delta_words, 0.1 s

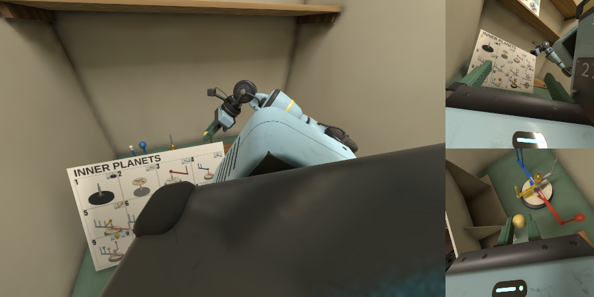R -59 322 522, -64 77 -3, -4 1 100, 25. L -184 372 -52, 2 -29 96, 98 -18 -7, 110. Base. Head -80 37. Camera 552, 0 60 80, 100 0 0

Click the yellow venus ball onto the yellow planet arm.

R left 54 down 6 near 1 tipaway 1 ccw 9 close 25 L right 0 B500500500
